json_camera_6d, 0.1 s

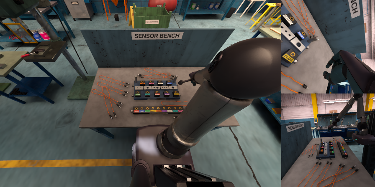R 398 -77 704, 46 48 74, 2 -84 54, 4, tips 15 33 123, 16 60 124, 6 43 74, -10 40 66, -22 39 59. Base. Head 0 57. Camera 763, 0 -54 -84
{"arm": {"position": [0.398, -0.077, 0.704], "rotation": [-0.887, 0.233, 0.399, 0.021, -0.843, 0.537], "gripper": 0.004, "thumb": [0.015, 0.033, 0.123], "index": [0.016, 0.060, 0.124], "middle": [0.006, 0.043, 0.074], "ring": [-0.010, 0.040, 0.066], "little": [-0.022, 0.039, 0.059]}, "base": [0.000, 0.000, 0.000], "head": [0.000, 1.000]}

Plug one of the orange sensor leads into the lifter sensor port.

{"arm": {"position": [0.458, -0.044, 0.702], "rotation": [-0.833, 0.279, 0.477, 0.029, -0.840, 0.542], "gripper": 0.010, "thumb": [0.015, 0.029, 0.124], "index": [0.015, 0.065, 0.125], "middle": [0.006, 0.043, 0.074], "ring": [-0.010, 0.040, 0.066], "little": [-0.021, 0.039, 0.060]}, "base": [0.000, 0.000, 0.000], "head": [0.000, 1.000]}
